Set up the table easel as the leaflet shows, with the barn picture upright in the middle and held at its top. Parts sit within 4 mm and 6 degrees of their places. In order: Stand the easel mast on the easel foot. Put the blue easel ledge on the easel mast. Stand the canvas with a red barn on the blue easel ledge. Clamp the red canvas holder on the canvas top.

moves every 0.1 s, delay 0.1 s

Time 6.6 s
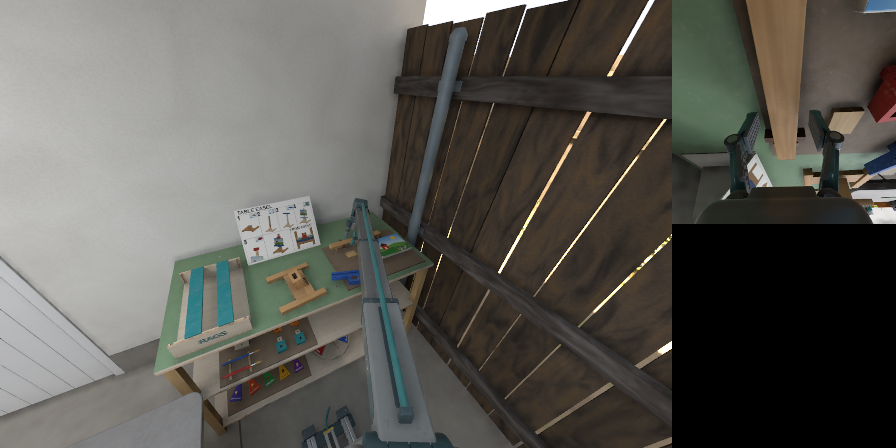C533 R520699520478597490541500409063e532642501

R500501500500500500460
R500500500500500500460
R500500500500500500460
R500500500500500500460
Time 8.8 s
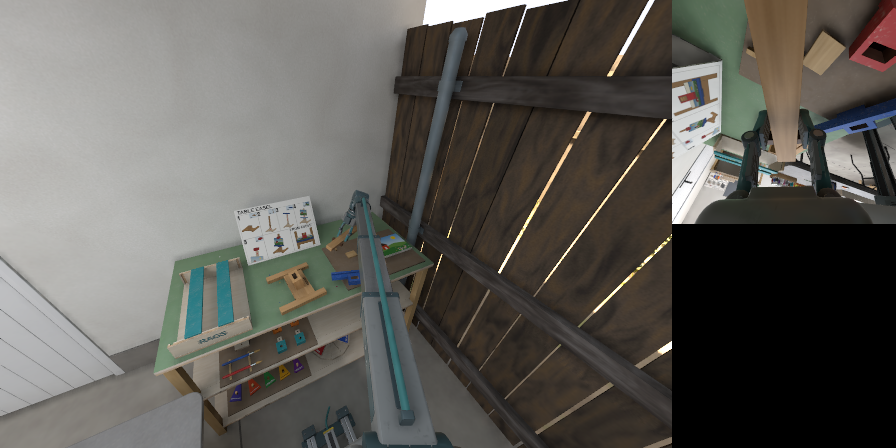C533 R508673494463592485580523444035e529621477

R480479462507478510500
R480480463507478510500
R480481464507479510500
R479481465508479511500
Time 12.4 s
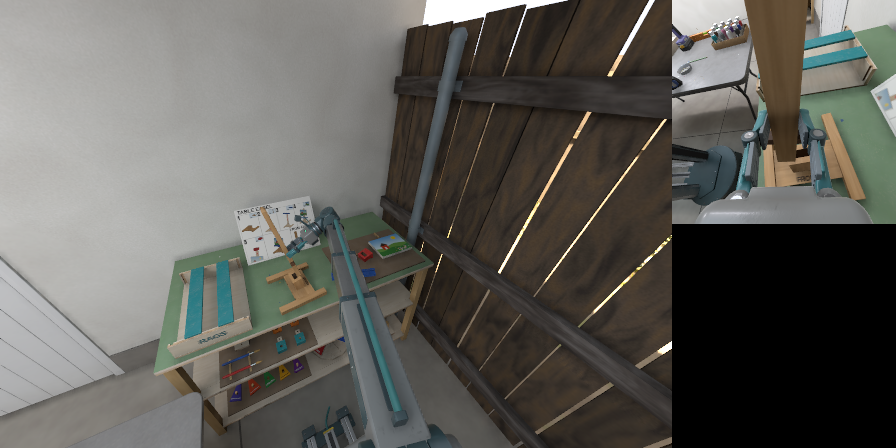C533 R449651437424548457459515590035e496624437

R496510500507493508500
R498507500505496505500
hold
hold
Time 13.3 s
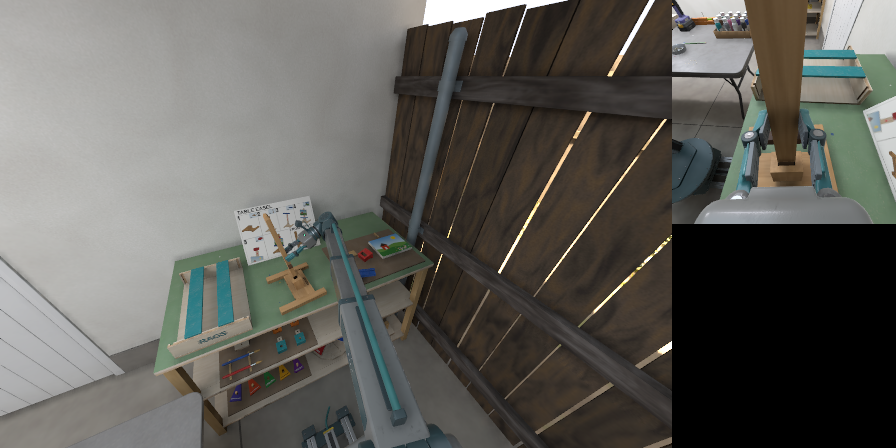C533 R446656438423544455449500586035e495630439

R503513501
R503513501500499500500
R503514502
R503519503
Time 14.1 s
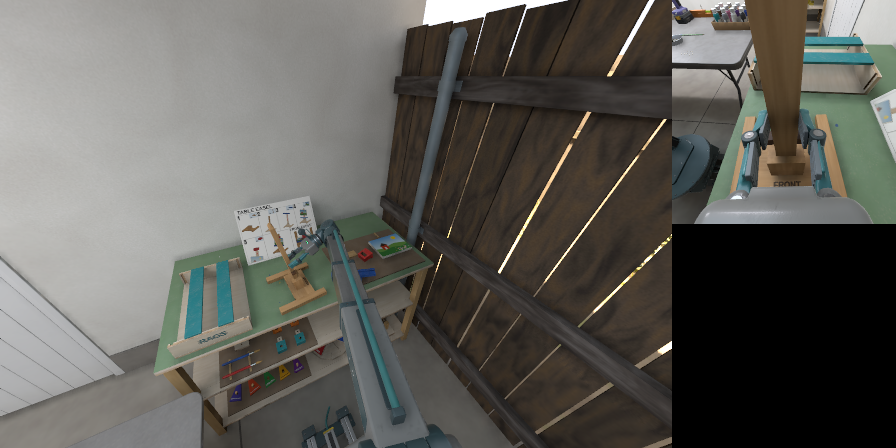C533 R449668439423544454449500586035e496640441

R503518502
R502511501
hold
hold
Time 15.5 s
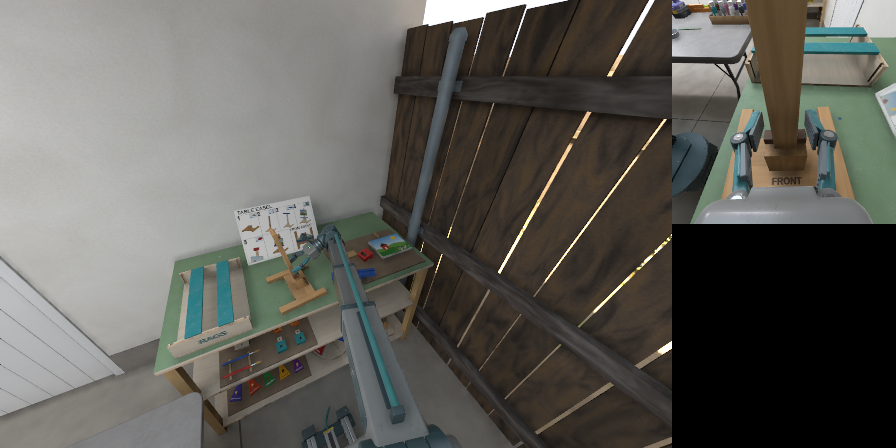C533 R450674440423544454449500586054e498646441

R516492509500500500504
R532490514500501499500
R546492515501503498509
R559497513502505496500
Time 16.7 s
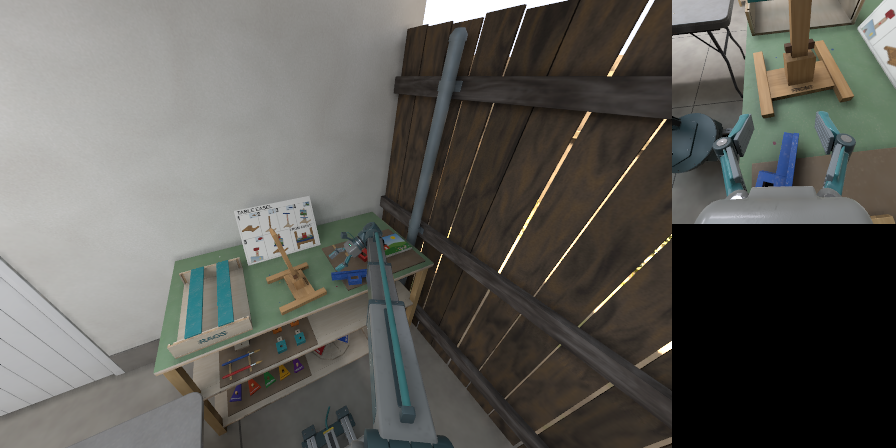C533 R500677447423558473467501595079e539642439

R568523505504513489504
R559524505504513489500
R548524504503512490500
R531520503502508492500
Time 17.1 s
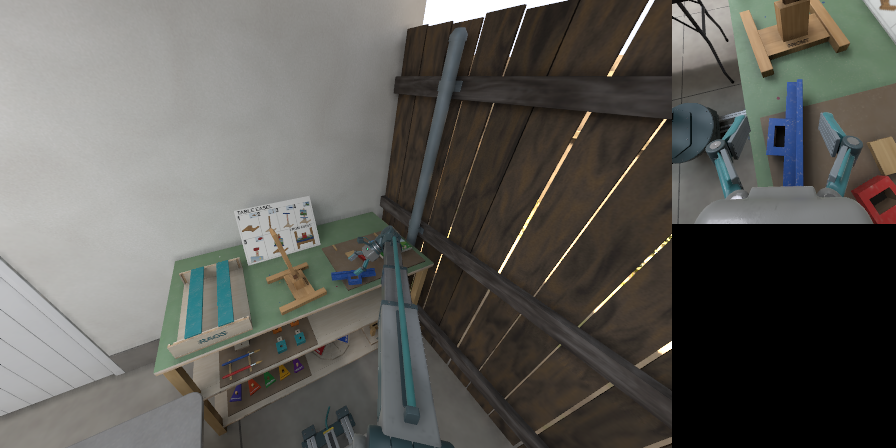C532 R521684449428568486481500598086e556643433

R517515502
hold
hold
hold
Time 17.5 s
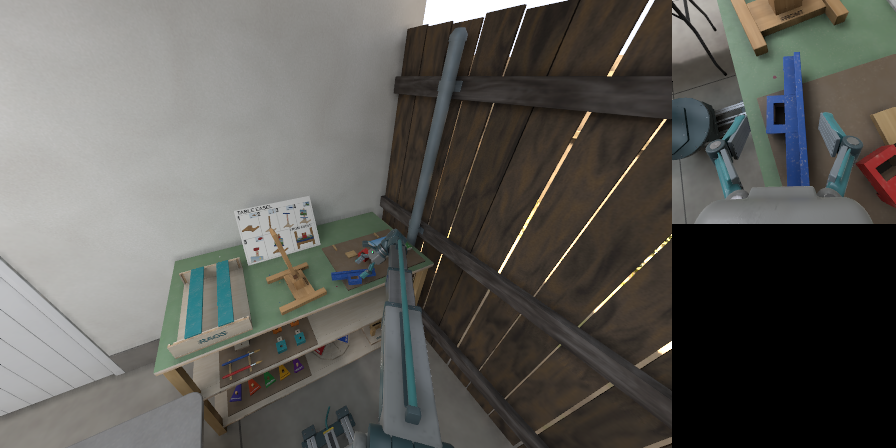C533 R527689449431572490487500599086e561645431

hold
R496507499
R491515499
R487522498
R485525498
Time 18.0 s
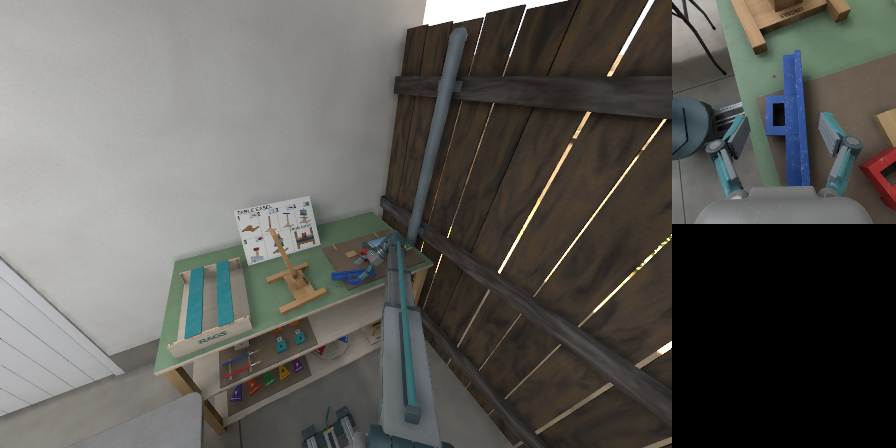C532 R526692449431572490487500599086e560647430

R486523499501500500500
R488520499
R492513499
hold
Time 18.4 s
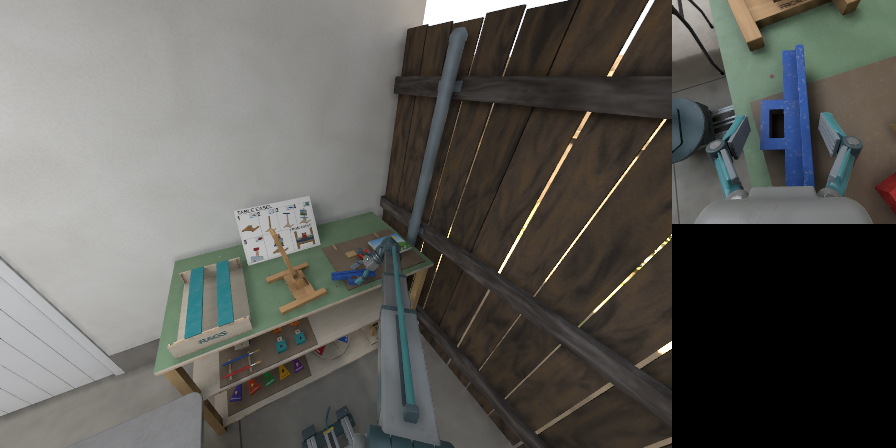C533 R521699449431572491486500599086e556653430

hold
R500500500500500500460
R500500500500500500460
R500500500500500500460
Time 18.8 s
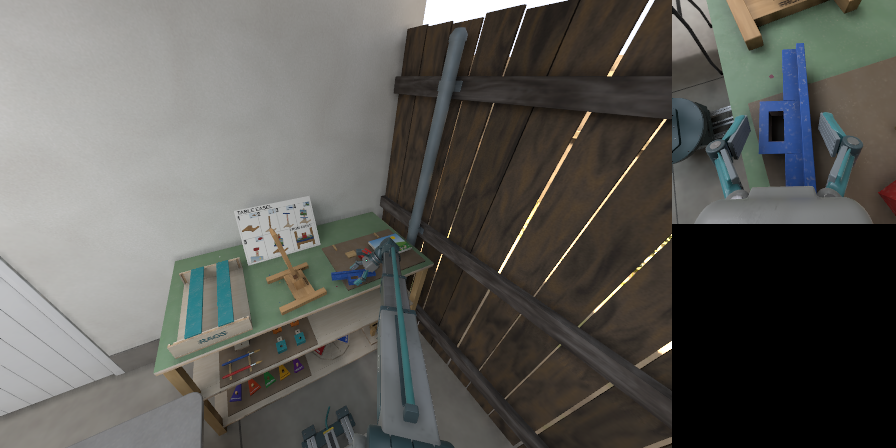C533 R521700449431572491486499599085e555655430

R500500500500500500460
R500500500500500500460
R500500500500500500490
R500500500500500500490
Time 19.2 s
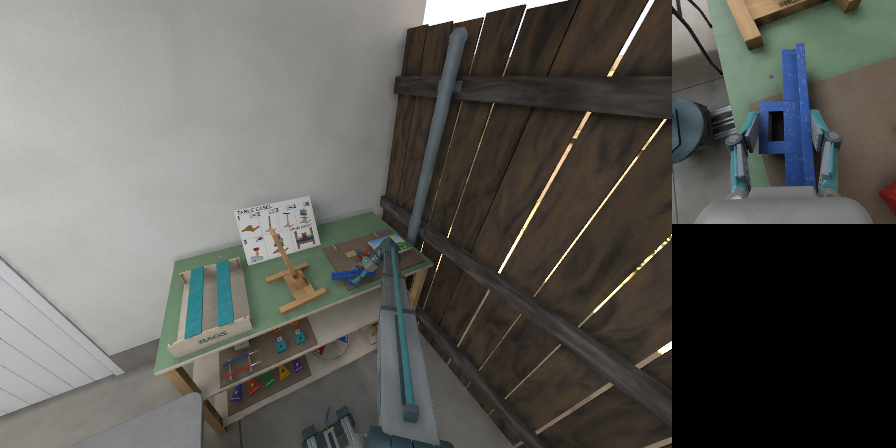C533 R521700449431572491486499599061e555655430

R500500500500500500490
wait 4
R500491500
R498481499500501500500
R493465497501505500500
R486453494502509499500
R478444493503513499500
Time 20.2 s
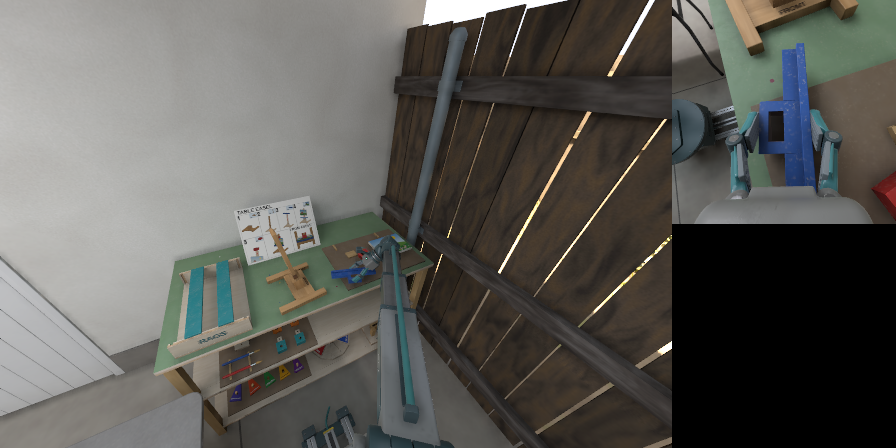C533 R520695448431572492488499599061e555650429

R472439492503515499500
R467439493503517499500
R464439494503517499500
R462440494503517499500
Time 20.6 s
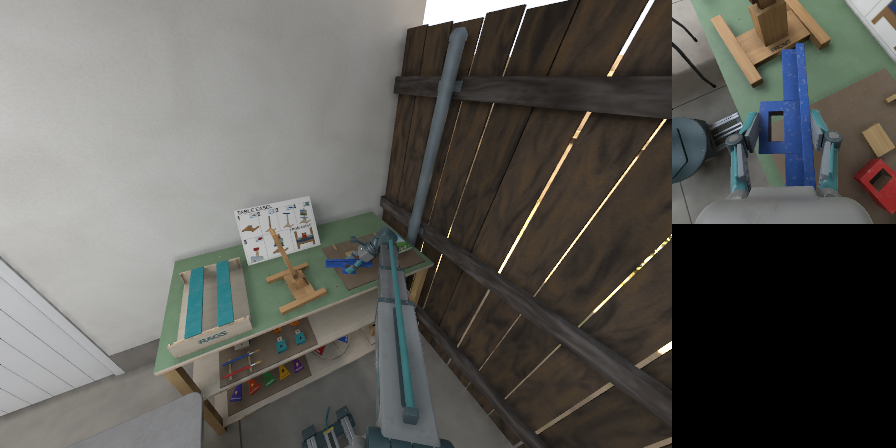C533 R512677446432573505503496600061e547634419

R461441494503516500500
R460442494503517500500
R459443495503517500500
R457444495503517499500
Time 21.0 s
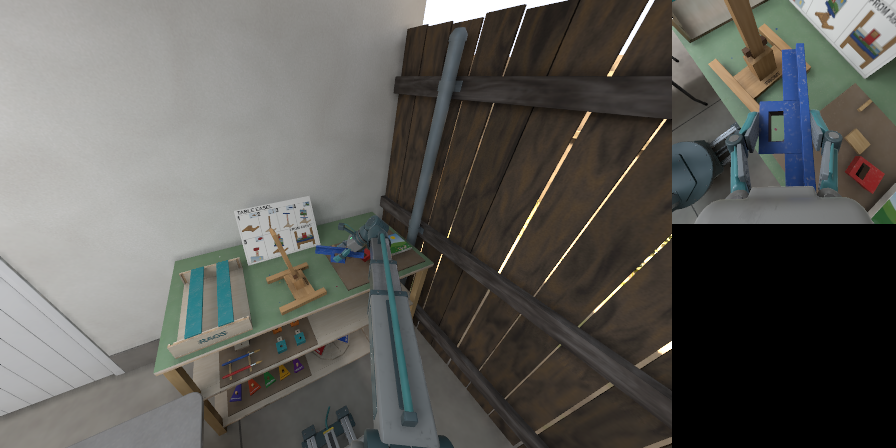C533 R500658445436574520522493597061e535617408

R457445494504517499500
R456445494504518499500
R455446493504518499500
R453447493504519499500
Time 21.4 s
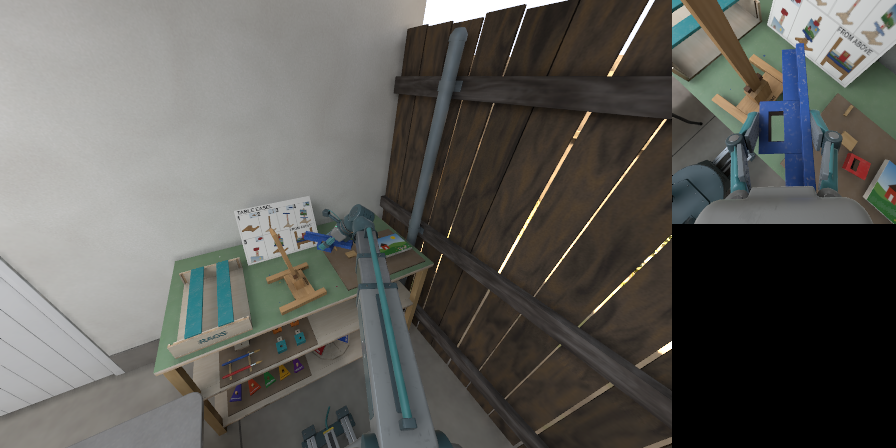C533 R486640443442574534540489591061e520602399

R452449493504519499500
R450450492504519499500
R449452492504520499500
R447455491504521499500
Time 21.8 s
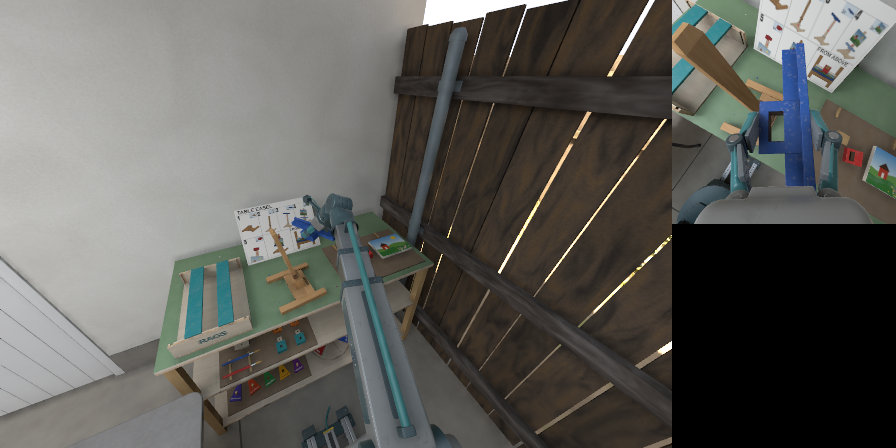C533 R471623441453573549558485580061e502589390

R445458490504521499500
R442464488504522499500
R442471486504521499500
R447486486503517499500
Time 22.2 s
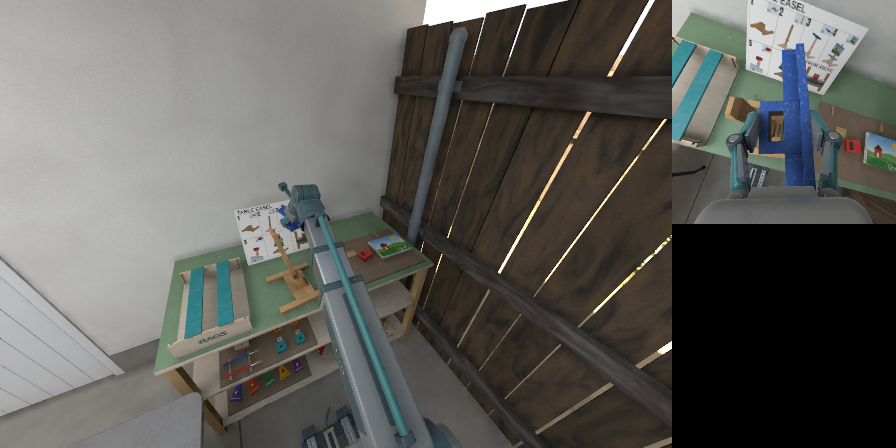C533 R453609438467572561575481563061e481578382

R456499487502511499500
R471507491
R484509494
R494506497
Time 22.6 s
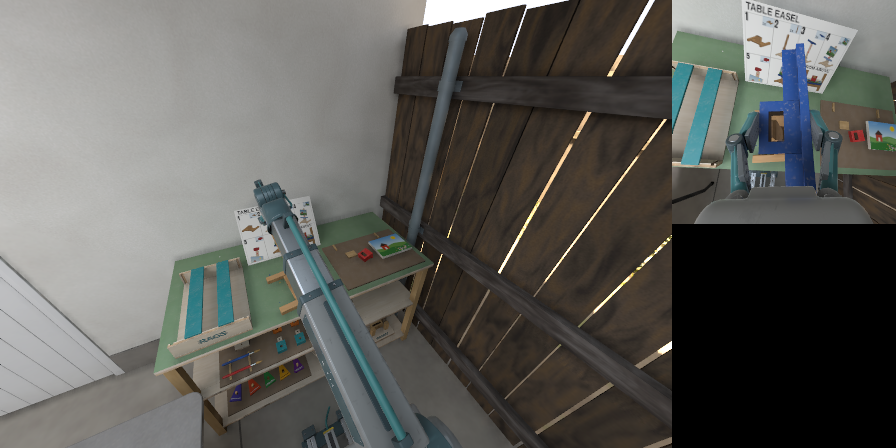C532 R438607434478571567584478550061e463576376

hold
hold
hold
hold
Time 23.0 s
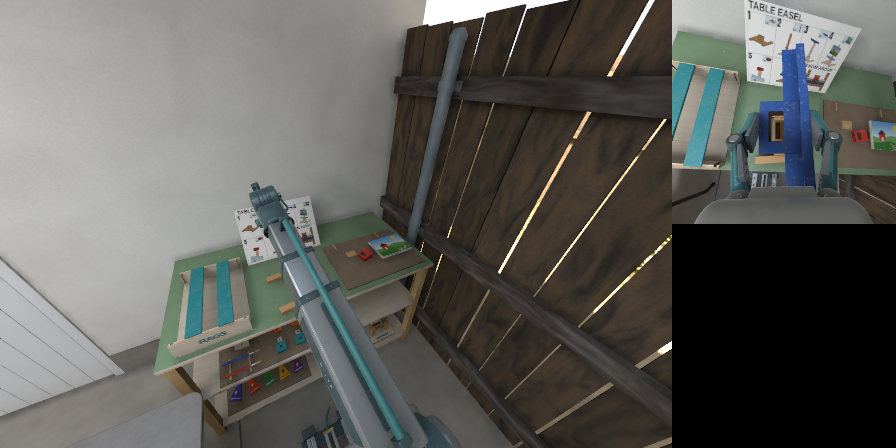C533 R436608433478571567584478550061e461577375

R501506499
R502511499501500500500
R503516499
R504517501
R504519502
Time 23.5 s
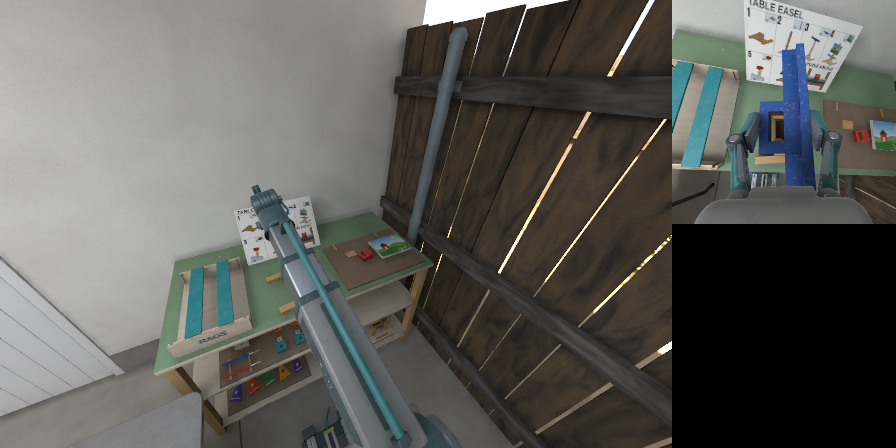C533 R437611433478570568584478550061e462580375

R505523503
R507532504
R509541505
R511549505
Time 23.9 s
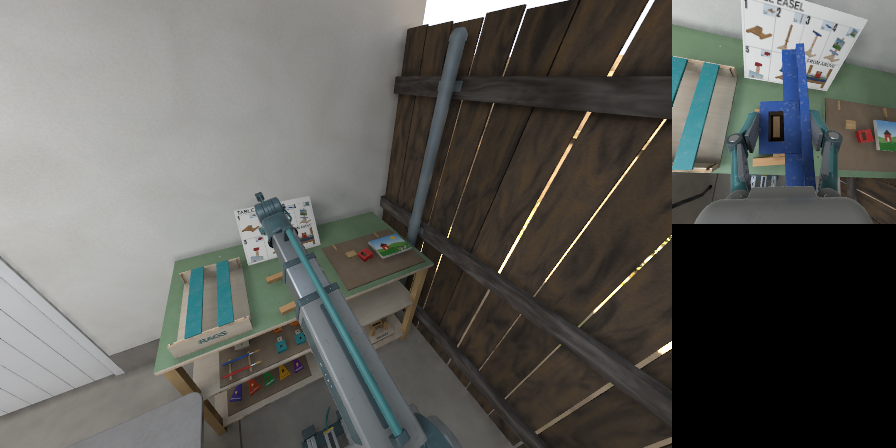C533 R438618434478570568584478550061e463586375

R512553506500501501500
R512554506
R511555506
R511555506
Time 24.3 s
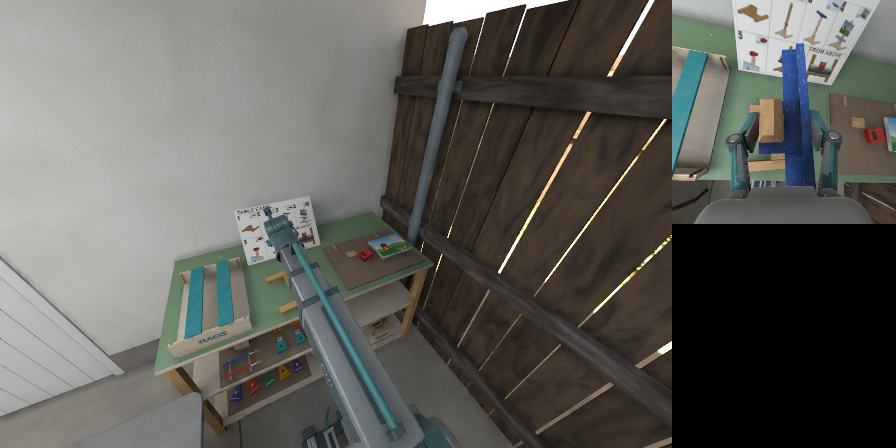C533 R442635436478570568584478549061e467600376

R511555505
R511555505
R510554505
R510554505
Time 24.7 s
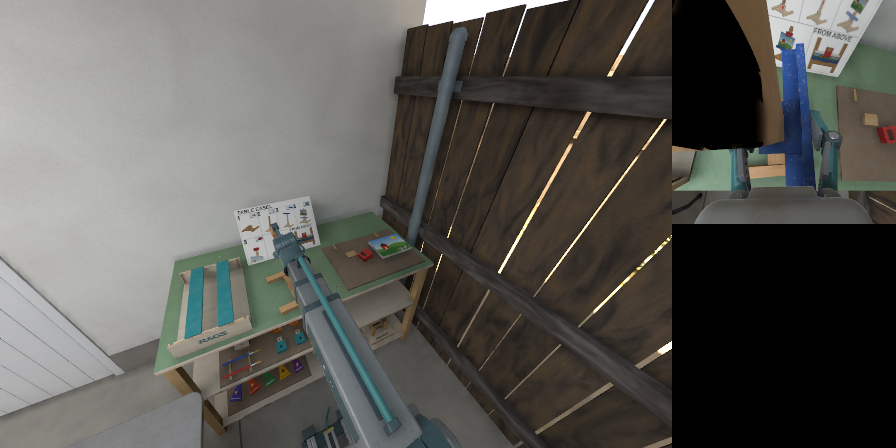C533 R445653438478570568584479549061e470615377

R510551505
R509543504
R507533503
R504522502
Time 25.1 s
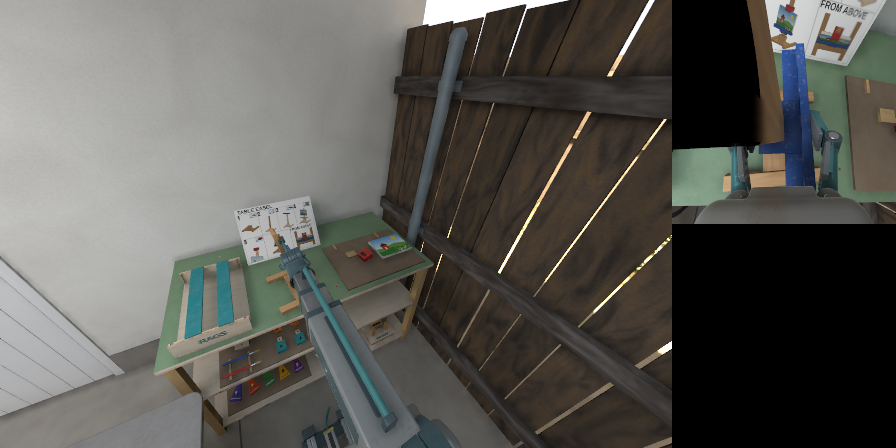C533 R448670440478570568584479549061e472629378

R503515502
R502509501
hold
hold
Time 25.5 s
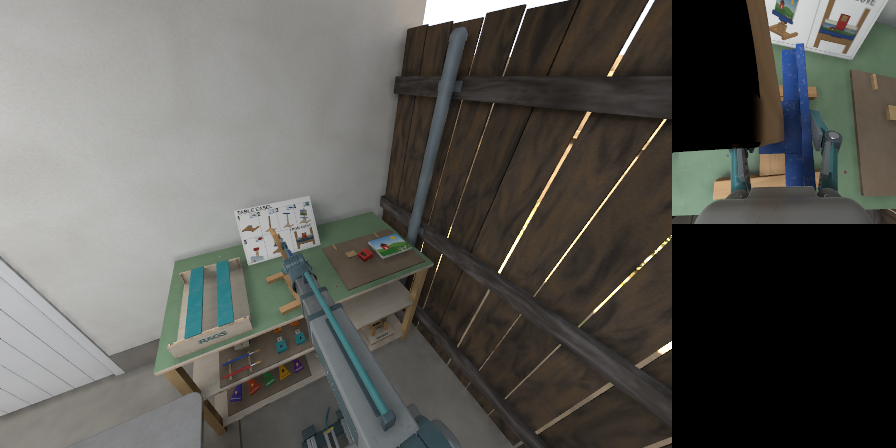C533 R450676440478570568584479549061e473634379

hold
R500501501499500500518
hold
hold
R500501500
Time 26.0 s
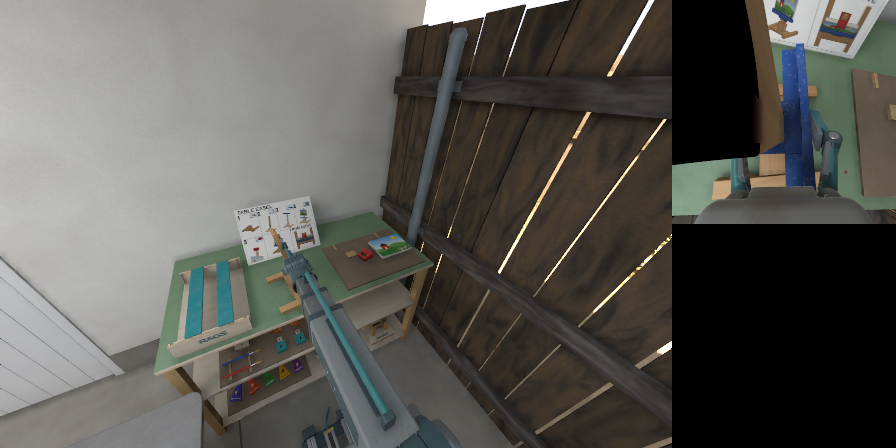C532 R450676441478570568584479549063e473635380

hold
hold
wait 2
R502493494
R505486487
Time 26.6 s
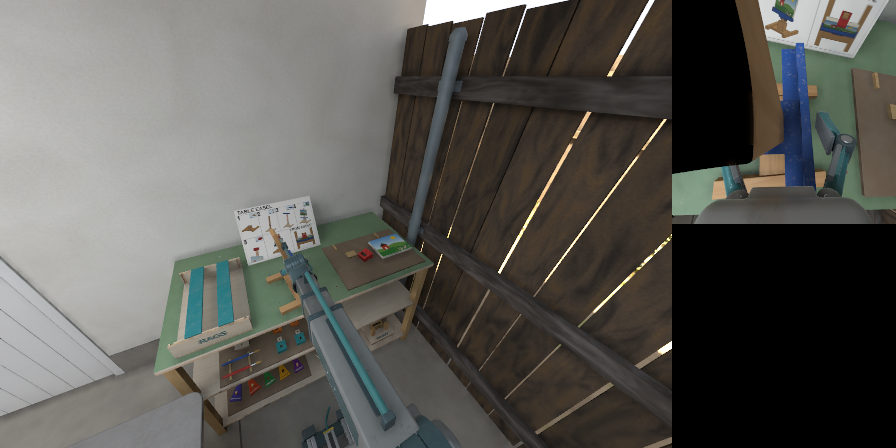C533 R450676440478570568584479549079e473635379

R509475477
R514469474500500498497
R523469484499502495500
R533475500497504492495
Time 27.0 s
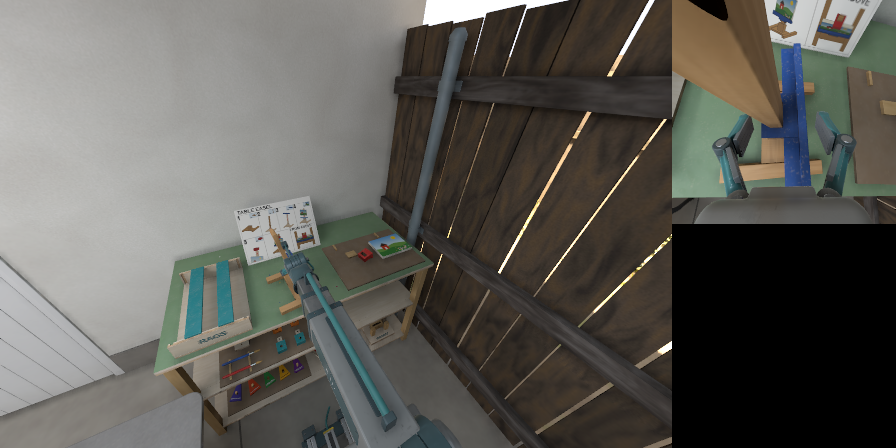C533 R452670435478570567584479549079e476629374

R545483519495507488500
R553491533494508486497
R557495542494509485500
R558500546494508485496
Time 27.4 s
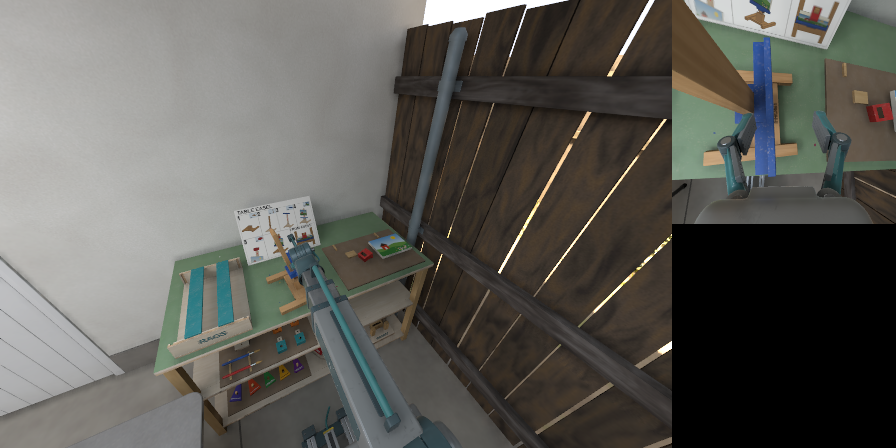C532 R464663437490575565584472546071e480621377

R558502548494508486500
R557504549494508486497
R556505550494508487500
R555506550494508487496
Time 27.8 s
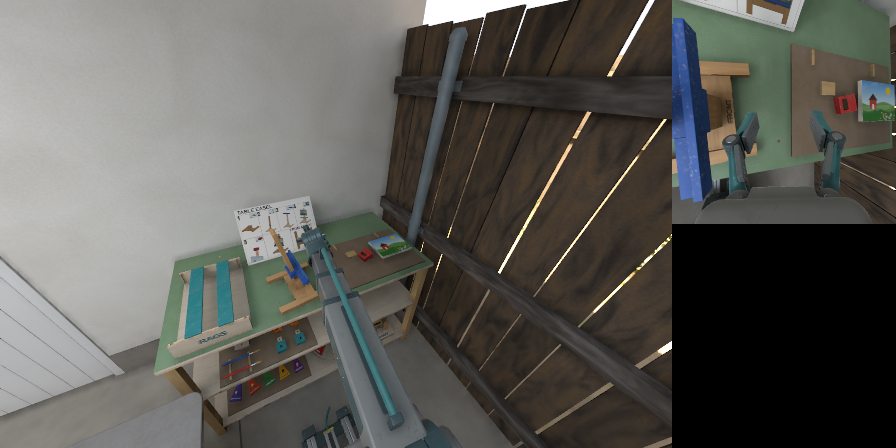C533 R483664452507580560583462541064e487619394

R554507550494508487500
R554507551494508488497
R554508552494508488500
R553508552493507488497
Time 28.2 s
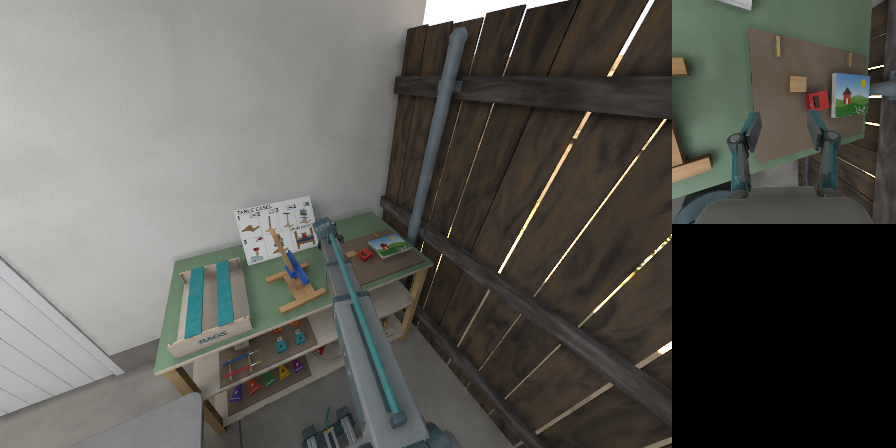C532 R501666468523582553580453537058e493620414

R552509552493507489500
R552510552494507489496
R551511552494507490500
R551511552494507490497
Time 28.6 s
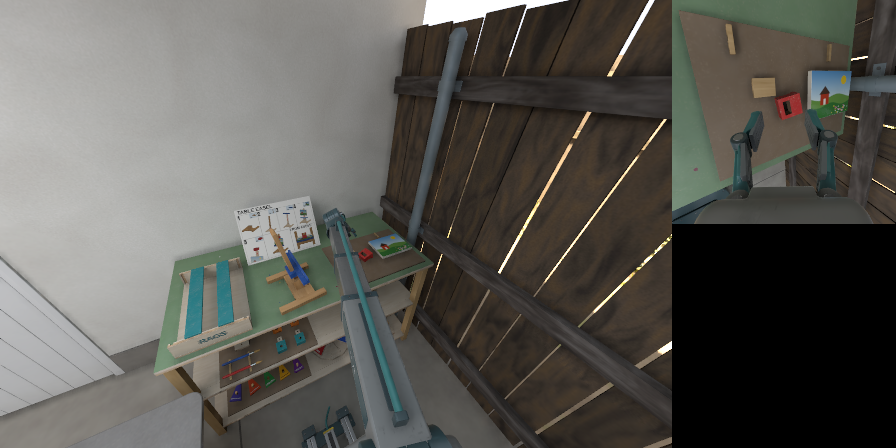C533 R518668485537582544577446535052e501623435

R551512552494506491500
R551513552495506491497
R551515552495506491500
R550516552495506492496
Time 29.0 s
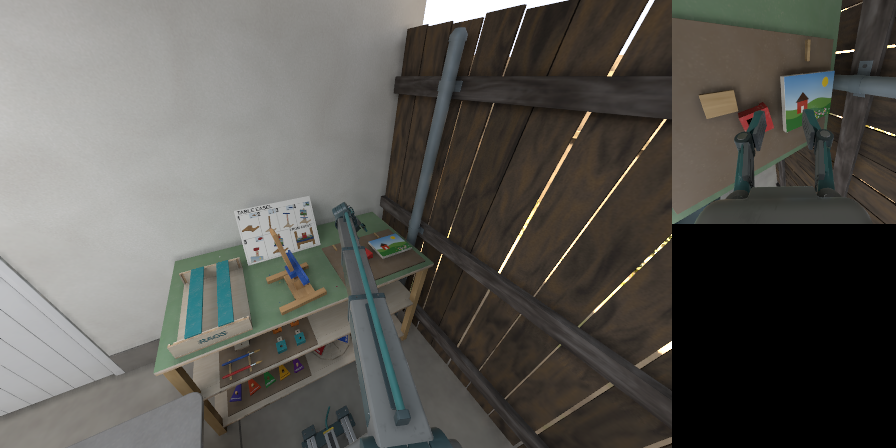C533 R535672502549580536573441533046e509627457

R549517552495505493500
R550519551496504495497
R549522550
R549525548499501498500
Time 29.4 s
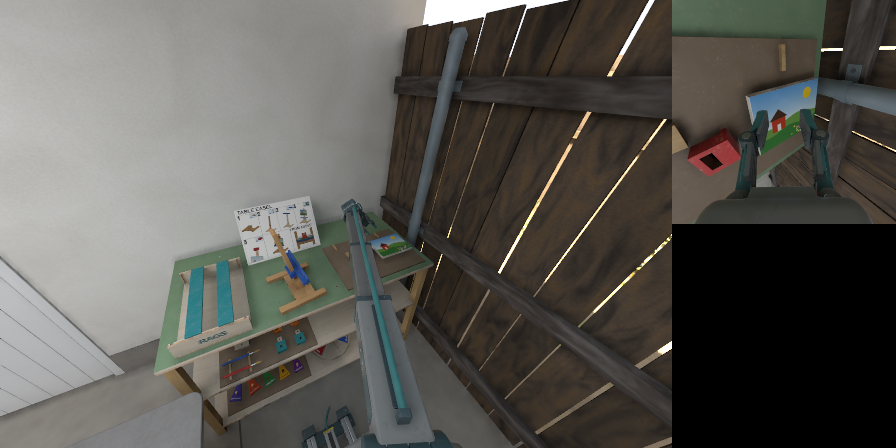C533 R551678518557577528570437532039e519633477

R543525542
R537524534
R525518522
R516512513501500500497
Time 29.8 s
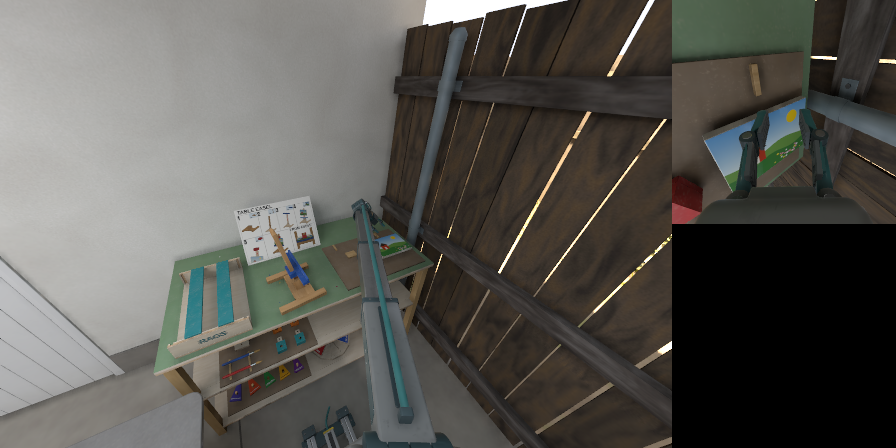C533 R566686532558577527570436532039e532640492

R507506506
hold
hold
hold
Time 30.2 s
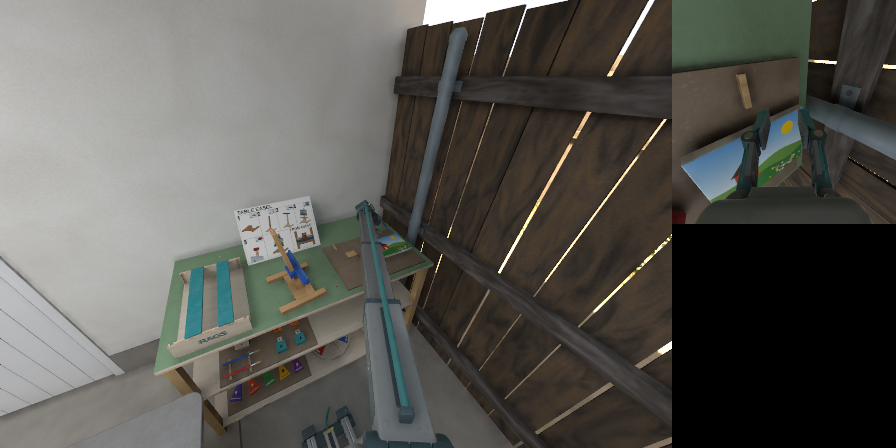C532 R570689536558577527570436532036e535643496

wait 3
R501508498
R502516496
R504522492
R506522488
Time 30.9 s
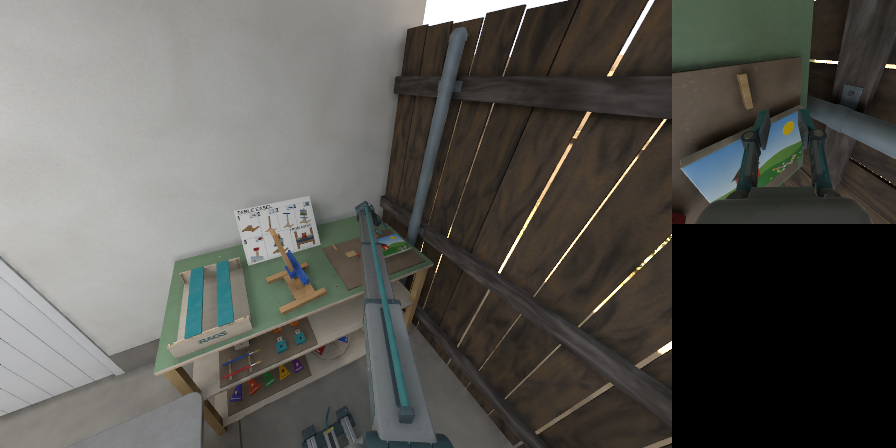C532 R570691535558577527570436532036e536645495

R509516480
R512509474
R514503470
R515500469
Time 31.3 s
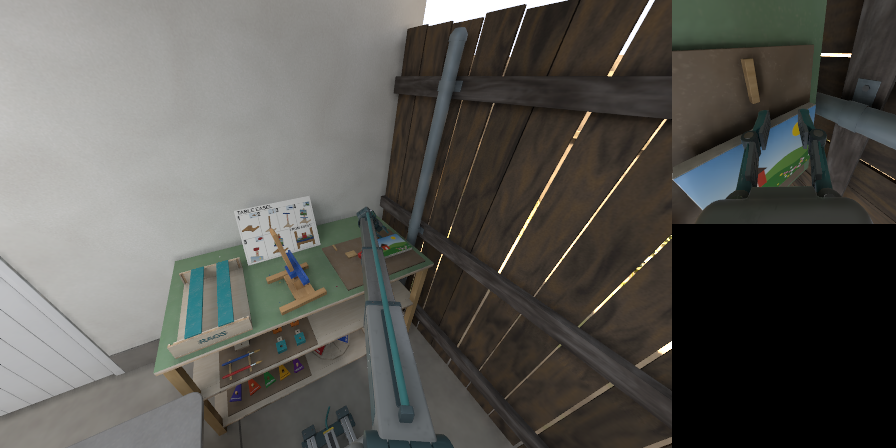C533 R572696530558576527570436532036e538650490

R515500470
R513500472
R510500478
R506499485
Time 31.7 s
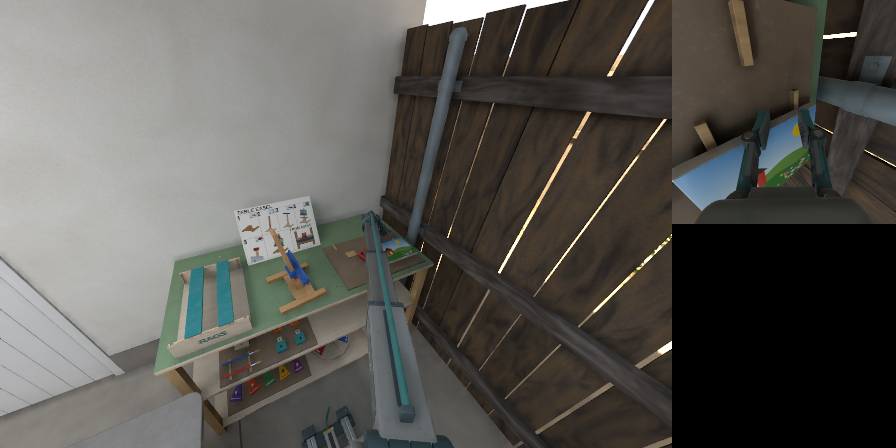C533 R577697520558577527570436532036e542650480

R500495496499501500500
R494491503499502500500
R486489503500507500500
R479491498500512501500
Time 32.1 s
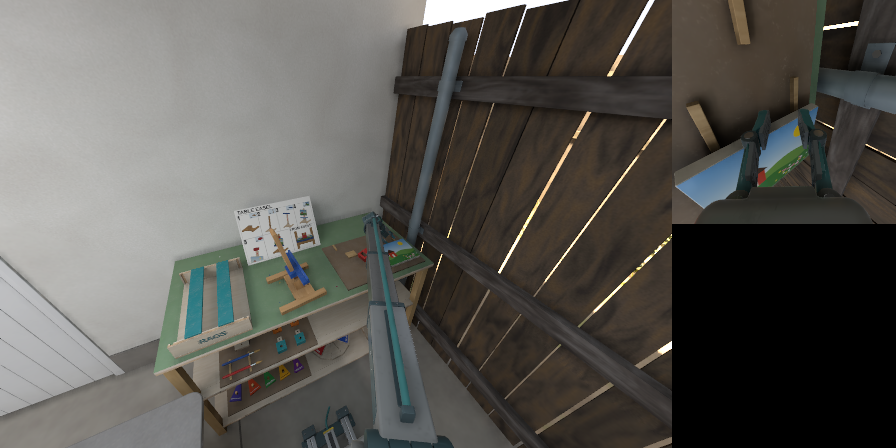C532 R578695517558577526570436532036e542649477

R473493493500518501500
R470494490500522501500
R470495488501524500500
R470496488501525500500
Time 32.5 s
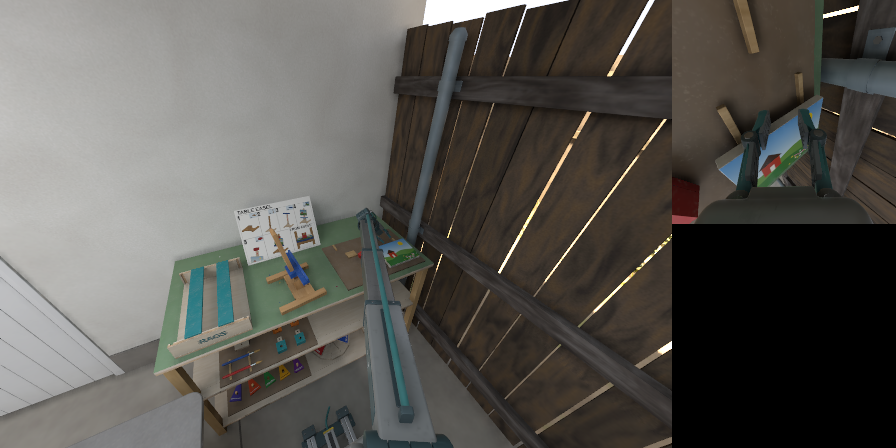C532 R570693516561577517575437520036e534646482

R472497488501525499500
R475498488500525499500
R478500488500525498500
R480501489500525498500
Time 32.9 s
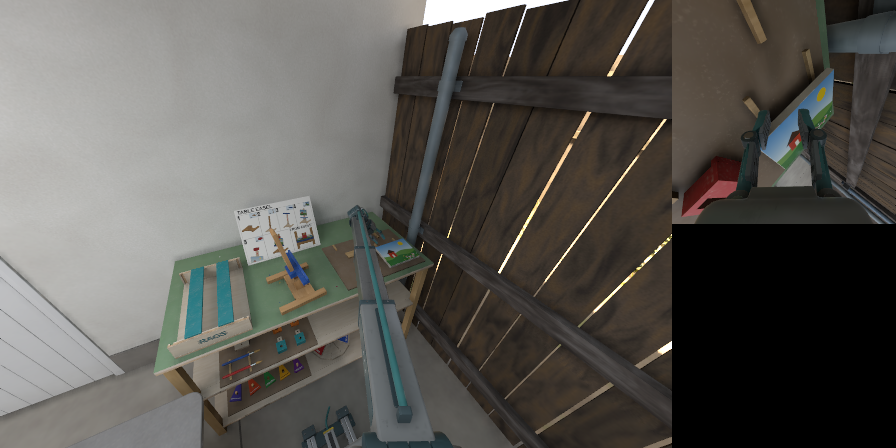C532 R561692512564577500577436497036e525646487

R483502489500525498500
R485502489500525497500
R488503489500525496500
R491504490501524496500
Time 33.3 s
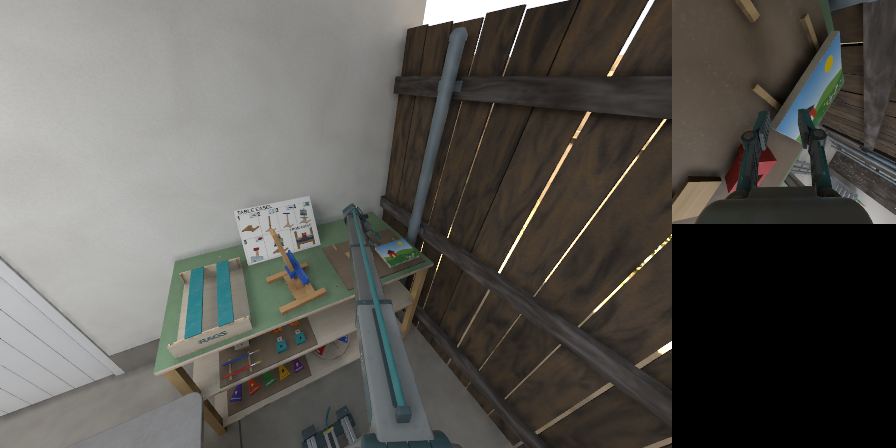C533 R555692509563575483572434476036e520647493

R494505491501522496500
R497505492501519497500
R500504494500513497500
R501502497500508498500
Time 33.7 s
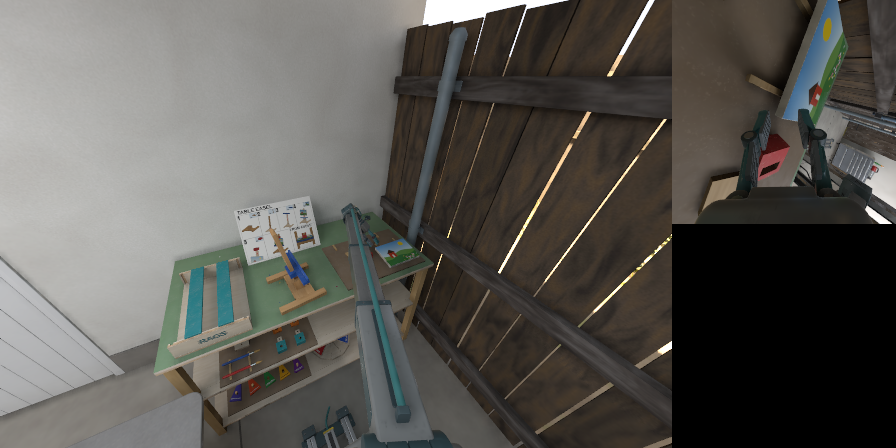C533 R553693505561573468560432459036e519649499

hold
R500500500500502500500
hold
hold
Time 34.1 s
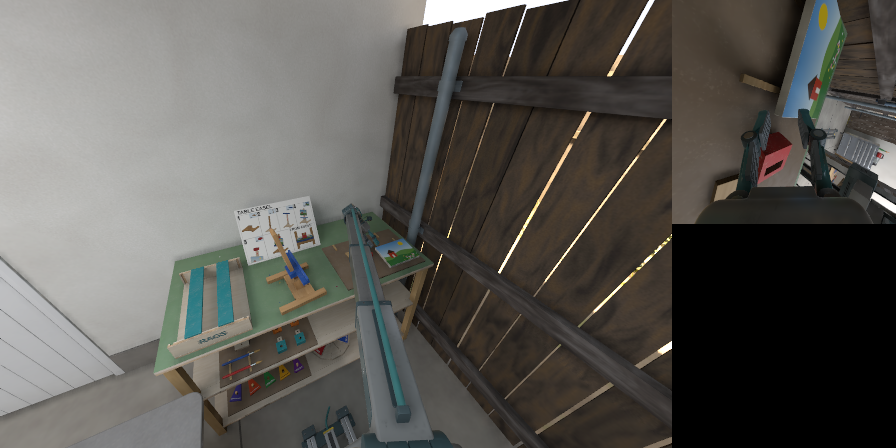C533 R553694505559572464556431455036e520650501

hold
R502506498500499500500
R504511496
R506515495500498500500
R507514495
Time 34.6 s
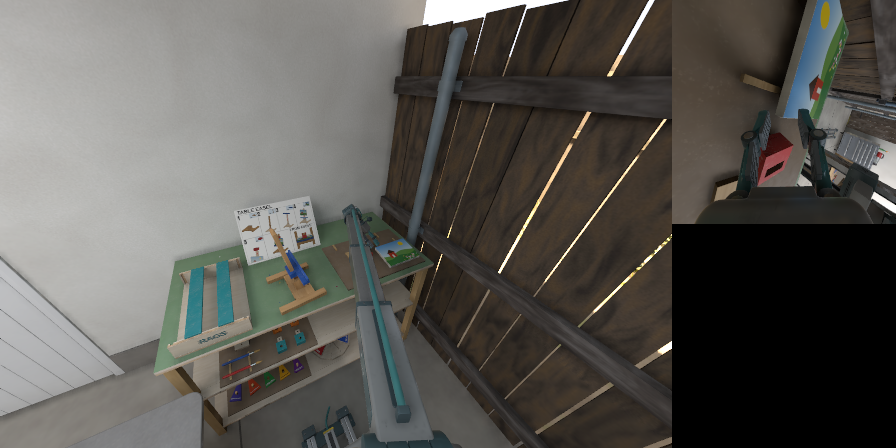C532 R553695504559572464556431455036e520652500

R508510495
R509506494
R509503494
R509502494
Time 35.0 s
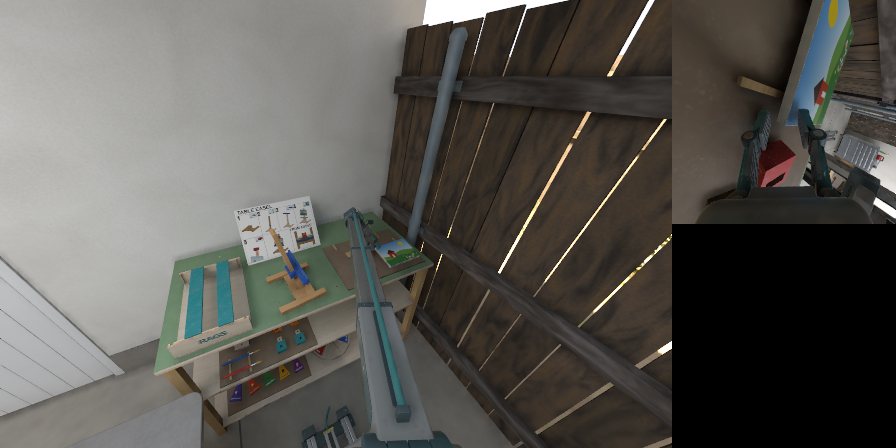C533 R556699503560572464557431456036e522655498

R506501495
R504501497
hold
R501500500500500500464
